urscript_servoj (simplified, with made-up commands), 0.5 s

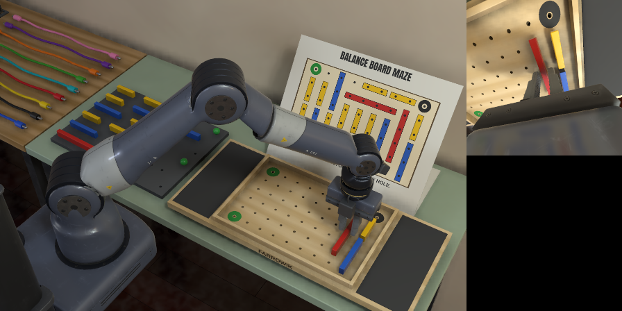R joints 52 59 59 0 63 -52, 419 -454 68, -1 1 -100, 0 -100 -1, 19. Torso joints 525. Base. Camera -458 -754 1130, 60 42 -68, 56 -83 -2
servoj([0.9010, 1.0256, 1.0282, -0.0031, 1.0968, -0.9018])
rq_move(211)
set_torso([0.525])
set_base([0.000, 0.000, 0.0000])

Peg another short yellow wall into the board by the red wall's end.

servoj([0.8134, 0.8663, 1.2745, -0.0004, 1.0105, -0.6327])
rq_move(193)
